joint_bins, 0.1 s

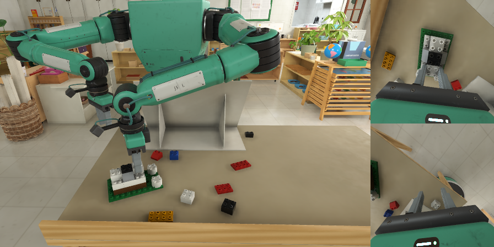R joints 80 43 -97 122 -104 82 110, 452 -150 847, -1 0 -100, -49 -87 0, 46. L joints 84 21 -103 86 85 -74 11, 616 59 813, 0 0 -100, -81 -58 0, 30. Torso joints 610. Base. Camera 1081 336 1211, -86 -23 -45, -25 97 -1

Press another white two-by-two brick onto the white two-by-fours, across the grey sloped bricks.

128 128 128 128 128 128 128 106 127 127 128 127 128 128 128 40 128 128 128 128
